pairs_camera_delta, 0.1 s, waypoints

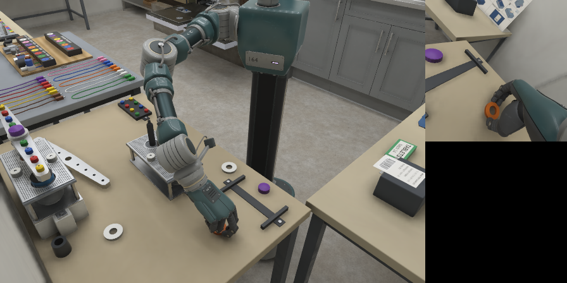R 16 210 785, 1 79 61, 82 34 -45, 32, tips 15 22 125, 24 69 125, 7 69 125, -10 41 60, -21 40 54. Base. Camera 1458, -1 -80 -60

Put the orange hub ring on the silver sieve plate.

position x=+0 y=-29 z=-24 rotation rx=-0.2 ry=+0.0 rz=-0.2 grip=-14 thumb thumb_x=+1 thumb_y=+7 thumb_z=-1 index index_x=-1 index_y=-4 index_z=-1 middle middle_x=+0 middle_y=-4 middle_z=-1 ring ring_x=+0 ring_y=+0 ring_z=+0 little little_x=+0 little_y=+1 little_z=-1 | base forward=+0 left=+1 turn_left=+0.0
